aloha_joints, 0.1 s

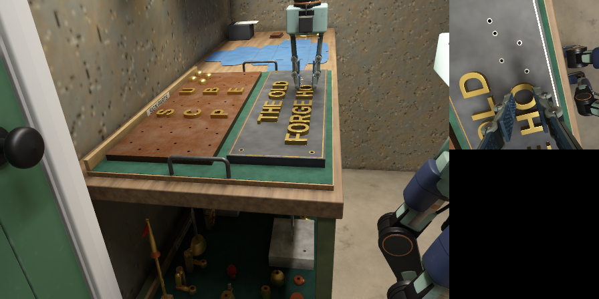R joints 56 30 34 126 -32 32 -88, 376 -170 911, 1 0 -100, -100 0 -1, 30. Torso joints 398. Base. Camera 327 777 1202, 26 -85 -46, -96 -25 -9
[0.972, 0.528, 0.594, 2.191, -0.554, 0.566, -1.530, 0.22, 0.398, 0.000, 0.000, 0.000]

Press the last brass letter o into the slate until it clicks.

[0.966, 0.541, 0.585, 2.193, -0.565, 0.553, -1.523, 0.21, 0.395, 0.000, 0.000, 0.000]
